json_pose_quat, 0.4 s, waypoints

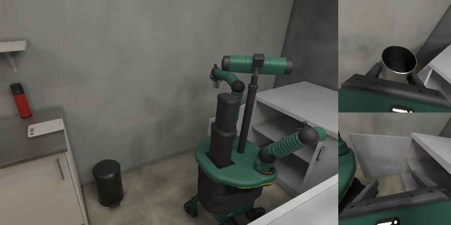R 395 -72 402, 17 83 -53, 94 3 35, 110. L 241 663 603, 54 64 -55, 76 -65 0, 68. Base. Camera -927 -958 1292, 34 81 -47, 92 -39 0
{"right": {"position": [0.395, -0.072, 0.402], "rotation": [0.219, -0.548, -0.682, -0.432], "gripper": 0.110}, "left": {"position": [0.241, 0.663, 0.603], "rotation": [0.201, -0.798, -0.369, -0.432], "gripper": 0.068}, "base": [0.000, 0.000, 0.000]}

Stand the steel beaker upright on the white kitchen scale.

{"right": {"position": [0.394, -0.072, 0.403], "rotation": [0.218, -0.548, -0.682, -0.432]}, "left": {"position": [0.240, 0.663, 0.603], "rotation": [0.201, -0.798, -0.369, -0.433], "gripper": 0.059}, "base": [-0.106, 0.031, 0.198]}
